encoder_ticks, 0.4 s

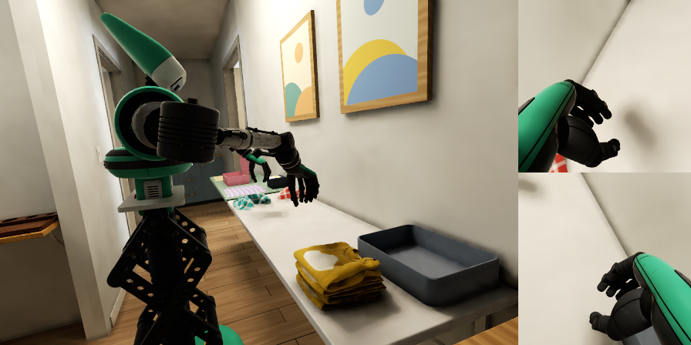R joints 62 79 -72 126 68 -48 15, 423 -218 177, 1 -1 -100, 82 57 0, 30, tips 15 24 124, 21 69 126, 4 69 125, -12 70 121, -28 72 110. L joints 36 76 -45 126 66 -52 14, 420 214 178, 0 -1 -100, -83 56 -1, 30, tips 15 -25 125, 21 -69 125, 4 -70 125, -12 -70 121, -28 -72 109. Torso joints 330. Base. Camera 89 -944 408, 27 95 -16, 95 -29 -9
2748,2946,1230,3476,2821,1508,2224,30,15,24,124,21,69,126,4,69,125,-12,70,121,-28,72,110,2459,2915,1537,3486,2799,1458,2209,30,15,-25,125,21,-69,125,4,-70,125,-12,-70,121,-28,-72,109,330,0,0,2048

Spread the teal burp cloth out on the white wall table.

2747,2946,1230,3476,2820,1508,2224,30,15,24,124,21,69,126,4,69,125,-13,70,121,-28,72,110,2459,2914,1537,3486,2799,1458,2209,30,15,-24,125,21,-69,126,4,-70,125,-12,-70,121,-28,-72,109,330,-2,109,2048
